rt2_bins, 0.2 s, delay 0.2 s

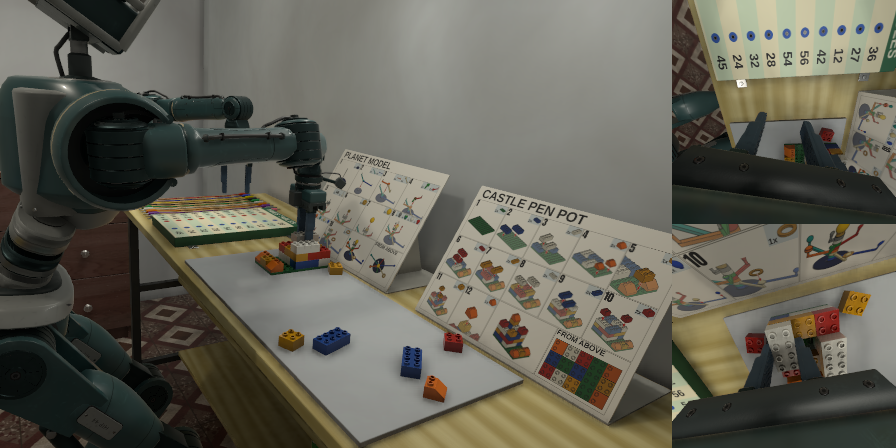R 531 32 77, 0 1 -100, -3 -100 -1, 30. L 413 205 164, 0 0 -100, 96 -28 0, 48. Base. Camera -106 -1029 441, 55 80 -26, 83 -55 8

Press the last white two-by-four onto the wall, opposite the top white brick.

0 130 128 142 128 129 128 255 128 128 128 128 128 128 143 128 128 128
